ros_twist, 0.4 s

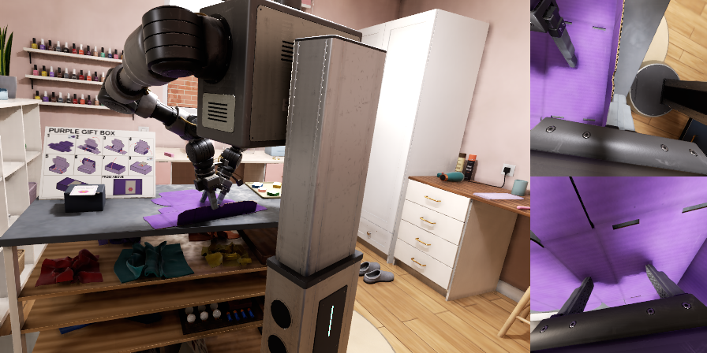R 528 -94 818, 2 45 -89, -100 5 0, 93. L 382 -21 867, -5 -30 -95, -99 15 1, 0. Base. Camera -510 582 1238, 71 -67 -23, -67 -74 9

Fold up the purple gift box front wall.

right_twist: {linear: {x: 0.000, y: 0.000, z: 0.000}, angular: {x: 0.00, y: 0.00, z: 0.00}}
right_gripper: {position: 0.093}
left_twist: {linear: {x: 0.085, y: -0.004, z: -0.025}, angular: {x: 0.00, y: 0.00, z: 0.00}}
left_gripper: {position: 0.000}
cmd_vel: {linear: {x: 0.000, y: 0.000}, angular: {z: 0.000}}
